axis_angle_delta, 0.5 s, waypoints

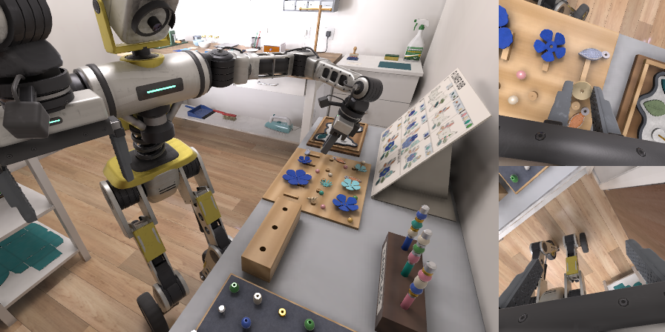R 352 -247 238, 0 0 -100, 0 -100 0, 110. L 351 396 51, -33 -14 -93, -41 91 1, 25. Base. Camera 705 -268 457, -61 57 -56, 68 73 0

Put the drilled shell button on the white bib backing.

right position: 0.0 0.0 0.0
left position: -1.6 3.2 1.8; rotation: 0.34 -0.69 0.64 2.9; gripper: 1.8
